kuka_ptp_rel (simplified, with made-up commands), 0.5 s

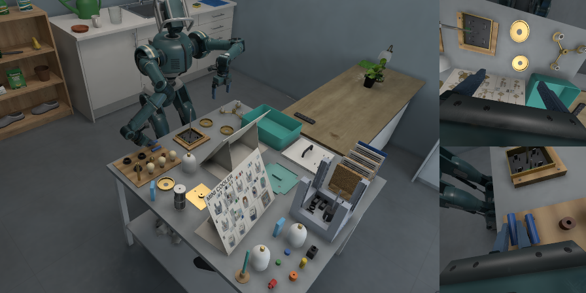R joints 87 15 127 83 -98 -99 -6, 331 -416 42, 0 72 -70, 100 0 -1, 17. L joints 104 10 -92 78 -76 94 -112, 477 -7 284, 0 0 -100, 0 100 0, 110. Torso joints 367. Base. Camera 1523 -1225 1193, -50 59 -63, 72 68 8

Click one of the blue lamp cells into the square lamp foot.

R: PTP_REL {A1 9.50, A2 -13.69, A3 1.08, A4 11.13, A5 1.76, A6 1.73, A7 5.74}
R: GRIP(0.0)
L: PTP_REL {A1 0.11, A2 -0.10, A3 0.05, A4 -0.11, A5 0.07, A6 0.12, A7 0.00}
SET_torso({t1 -1.1})
